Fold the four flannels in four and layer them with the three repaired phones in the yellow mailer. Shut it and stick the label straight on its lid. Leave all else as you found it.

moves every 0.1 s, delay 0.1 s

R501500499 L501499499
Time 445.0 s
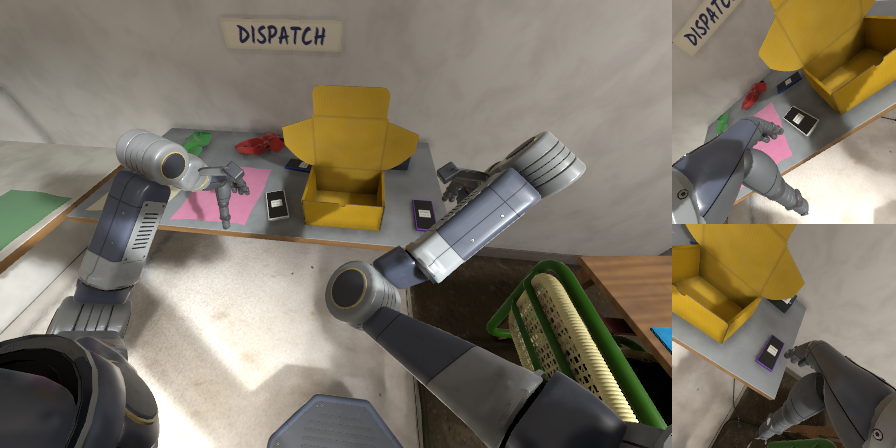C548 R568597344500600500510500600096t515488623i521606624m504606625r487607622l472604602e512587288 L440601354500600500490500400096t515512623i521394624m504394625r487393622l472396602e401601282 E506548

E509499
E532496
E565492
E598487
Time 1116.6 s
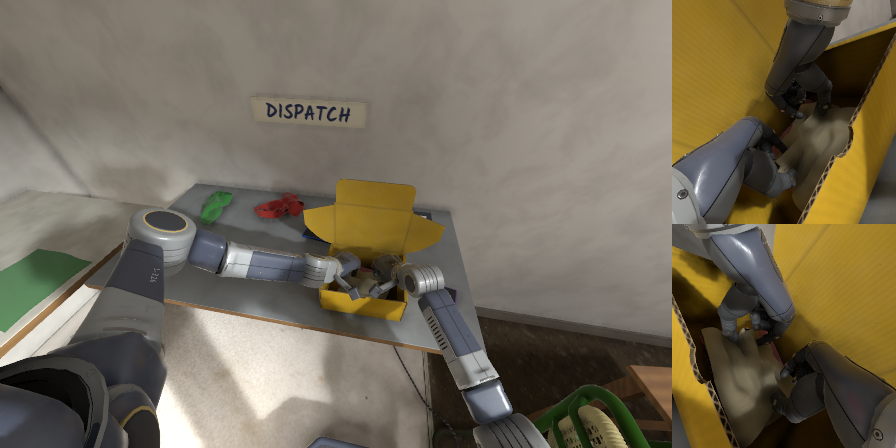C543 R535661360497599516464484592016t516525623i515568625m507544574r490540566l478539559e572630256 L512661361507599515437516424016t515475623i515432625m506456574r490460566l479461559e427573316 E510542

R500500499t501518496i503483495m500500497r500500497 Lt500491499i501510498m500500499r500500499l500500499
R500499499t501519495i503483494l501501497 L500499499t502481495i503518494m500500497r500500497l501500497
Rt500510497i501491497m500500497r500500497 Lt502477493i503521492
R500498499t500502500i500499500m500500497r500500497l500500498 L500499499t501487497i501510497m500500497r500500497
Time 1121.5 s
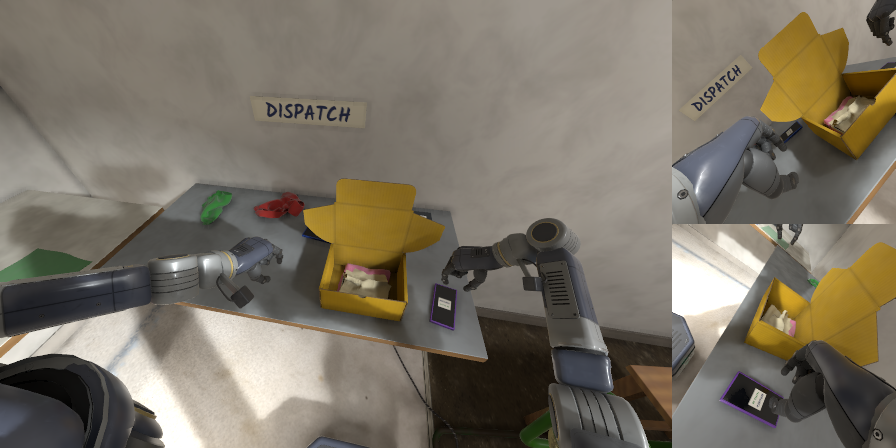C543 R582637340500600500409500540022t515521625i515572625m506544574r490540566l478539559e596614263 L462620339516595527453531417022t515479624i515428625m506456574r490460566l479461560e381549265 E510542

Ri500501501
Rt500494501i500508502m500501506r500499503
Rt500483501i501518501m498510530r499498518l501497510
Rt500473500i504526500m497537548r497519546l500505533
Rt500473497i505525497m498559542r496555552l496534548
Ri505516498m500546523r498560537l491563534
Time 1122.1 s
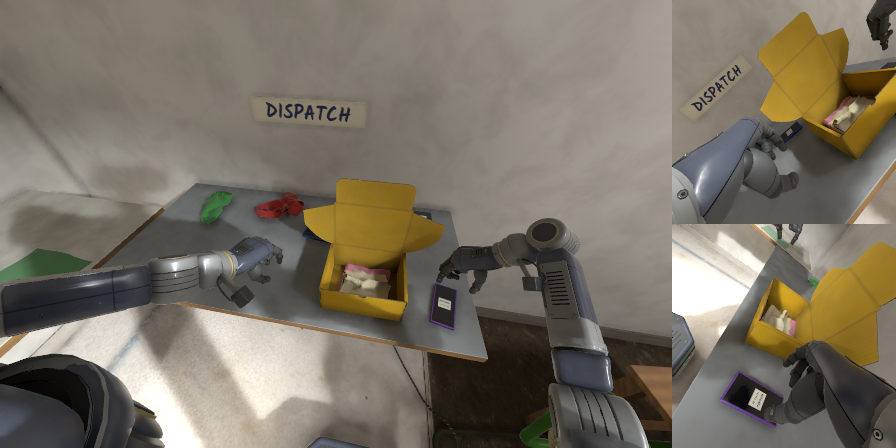C543 R582637340500600500409500541062t515501626i517594627m504562614r489544599l479537581e596614263 L462620339516595527453531417022t515479624i515428625m506456574r490460566l479461560e381548265 E510542

Ri503507498m501527503r500545511l492557512
Rm500512499r501523499l498532495
Rm500508499r500511498l500513494
Rr500507499
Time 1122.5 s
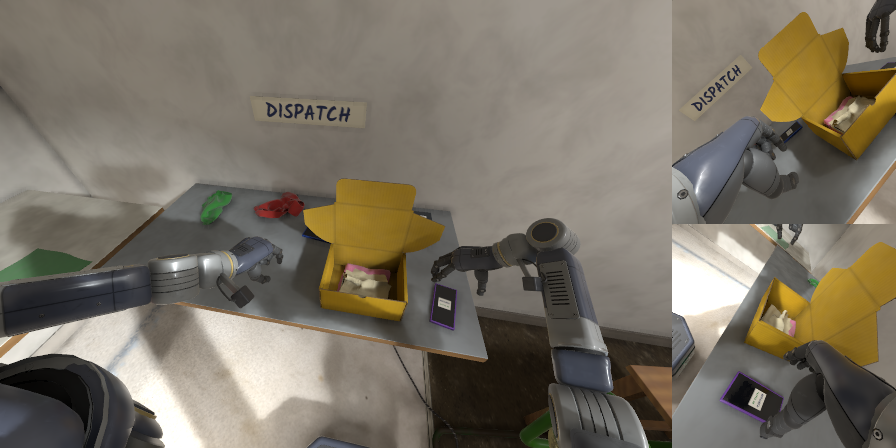C543 R582637340500600500409500541096t515488623i521601626m504605625r488604622l473599605e596614263 L462620339516595527453531417022t515479624i515428625m506456574r490460566l479461560e381548265 E510542

hold
R500500499t500510502i500499500m500495501r500496500l500496502
R500504499i500498500m500491501r500489500l501495503
R501509500500499500500m500495500l501493503
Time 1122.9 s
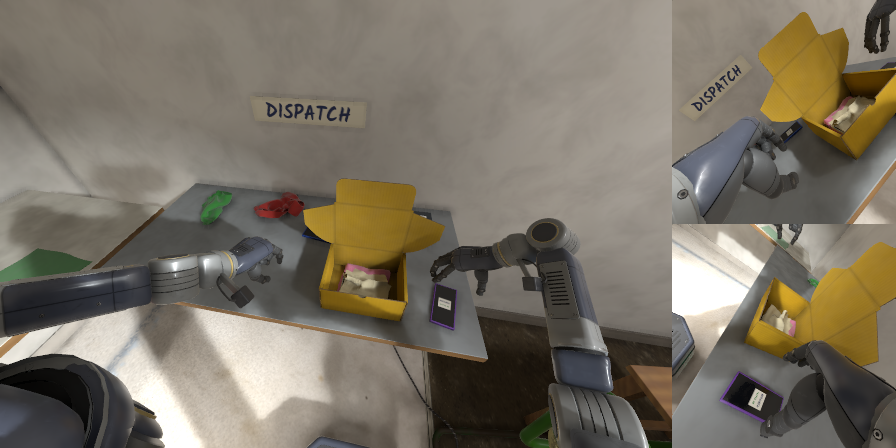C543 R582638341500600500409500541094t515492624i521599626m504604625r488604622l472601604e596614263 L462620339516595527453531417022t515479624i515428625m506456574r490460566l479461560e381548265 E510542

R501514500m500496499r500496500l500498501
R501517500m500496500r500498500l500498501
R501518501i500504498m500496500
R501518501t500502500i500507498m500499500
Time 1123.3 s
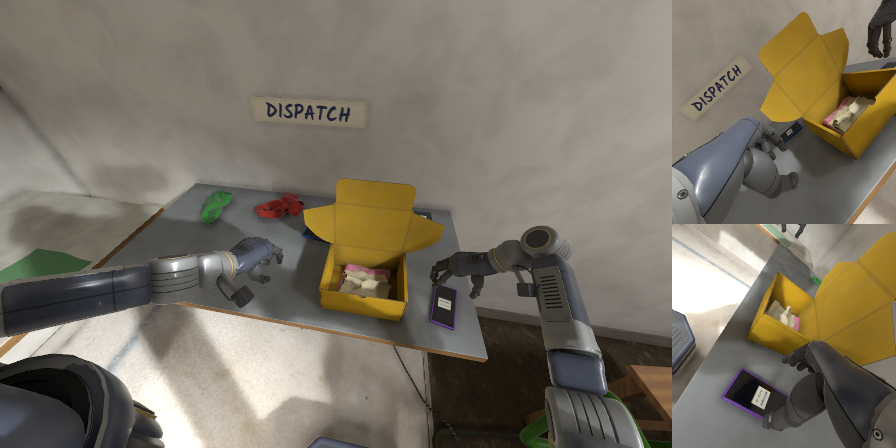C543 R582644341500600500408500540083t515498625i521595627m504597625r488597622l473596607e595616263 L462620339516595527453531417022t515479624i515428625m506456574r490460566l479461560e381548265 E510542

R501518500t501511501i500503499m500498500
R501518500500499500500t501500500i500504498m500499500
R501517500t500497499m500499500
R501517500e500500499
